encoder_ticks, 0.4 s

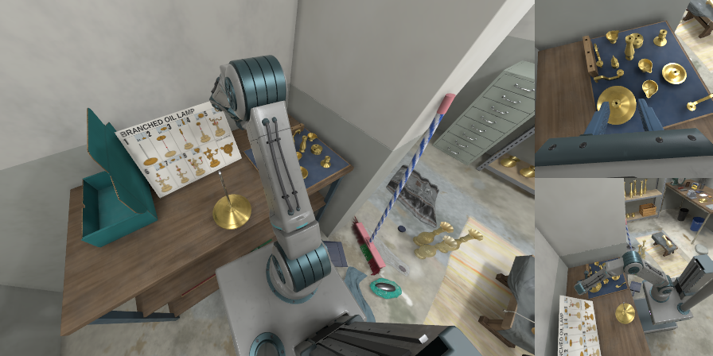R joints 1 34 2 91 -43 68 -64, 601 -131 180, -5 -62 -78, -100 7 1, 46. Torso joints 494. Base. Head -25 52. Camera -8 118 678, 56 -26 -79, -42 -91 0
2056,2429,2071,3079,1556,2816,1323,46,494,0,0,2048,1765,2639

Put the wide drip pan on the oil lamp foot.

2034,2454,2064,3092,1487,2761,1333,46,494,0,0,2048,1765,2639
